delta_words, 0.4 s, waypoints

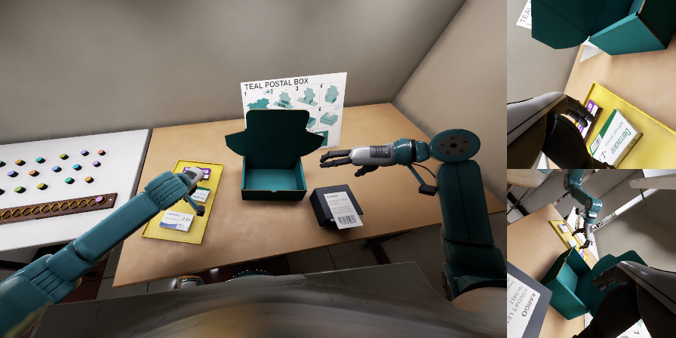R 267 415 304, -20 93 30, -95 -25 16, 96, tips 15 -12 123, 21 105 124, 4 106 126. L -213 526 298, -31 95 8, -27 -1 -96, 73, tips 15 -3 124, 21 -91 125, 4 -91 125. Base. Head -6 54. Camera 1416, 0 81 59, 100 0 0

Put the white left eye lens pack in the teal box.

Rt500500500i500500500m500500500 L left 1 down 32 away 1 tipaway 0 close 1t500500500i500500500m500500500 B500500500
